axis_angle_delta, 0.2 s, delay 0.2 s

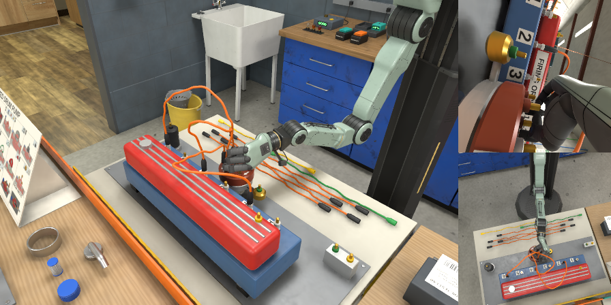R 792 174 951, 89 -35 -29, 43 86 27, 0, tips 17 43 126, 25 70 130, 8 54 76, -14 52 68. Base. Camera 982 1008 1618, -20 -78 -59, -97 25 -1

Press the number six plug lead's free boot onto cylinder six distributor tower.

position: 0.2 -0.1 -1.5; rotation: -0.05 -0.13 -0.99 4.4; gripper: 0.0; thumb: 0.9 2.8 -1.7; index: 0.6 -2.9 -2.0; middle: 0.0 -0.1 0.0; ring: 0.0 0.0 0.0
base: 0.0 0.0 0.0
